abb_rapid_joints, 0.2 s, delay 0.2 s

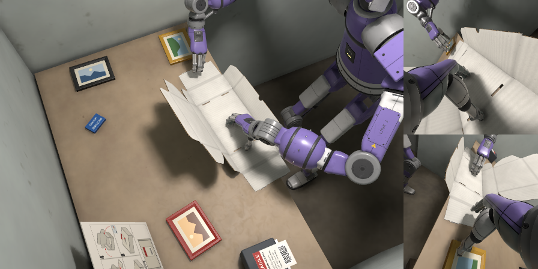R joints 41 55 -21 88 85 -72 -75, 462 -335 851, 13 -11 -99, 22 97 -8, 96, tips 15 -12 123, 21 102 126, 4 107 125, -13 107 121. L joints 66 38 -72 99 69 -46 -47, 449 28 815, 27 -3 -96, 5 100 -1, 96, tips 14 11 122, 21 -106 124, 4 -106 125, -13 -107 122. Torso joints 465. Base. Camera 835 549 2092, -18 -41 -90, -91 41 0
T_ROB_R: MoveAbsJ [41.4,55.1,-20.9,87.6,85.4,-72.3,-74.8], vmax, fine, tool0;
T_ROB_R: g_MoveTo 96.0;
T_ROB_R: Set_thumb [15.0,-12.2,123.0];
T_ROB_R: Set_index [20.9,101.6,125.5];
T_ROB_R: Set_middle [3.9,106.6,125.4];
T_ROB_R: Set_ring [-12.6,106.7,121.4];
T_ROB_L: MoveAbsJ [66.3,38.2,-71.6,99.4,68.7,-45.8,-47.3], vmax, fine, tool0;
T_ROB_L: g_MoveTo 96.0;
T_ROB_L: Set_thumb [14.3,10.6,122.2];
T_ROB_L: Set_index [20.8,-106.1,124.0];
T_ROB_L: Set_middle [3.6,-106.2,125.3];
T_ROB_L: Set_ring [-12.5,-106.9,121.5];
Set_torso [465.3];
Set_base [0.0,0.0,0.0];

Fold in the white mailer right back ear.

T_ROB_R: MoveAbsJ [60.2,42.8,-29.0,67.4,76.2,-76.4,-79.3], vmax, fine, tool0;
T_ROB_R: Set_thumb [15.3,-12.7,122.7];
T_ROB_R: Set_index [21.0,105.8,123.8];
T_ROB_R: Set_middle [4.1,107.0,124.8];
T_ROB_R: Set_ring [-12.6,106.9,122.1];
T_ROB_L: MoveAbsJ [65.6,38.3,-71.5,98.5,70.2,-44.6,-49.0], vmax, fine, tool0;
T_ROB_L: g_MoveTo 95.6;
T_ROB_L: Set_thumb [19.0,8.1,122.9];
T_ROB_L: Set_index [20.8,-103.5,124.9];
T_ROB_L: Set_middle [4.3,-105.8,124.9];
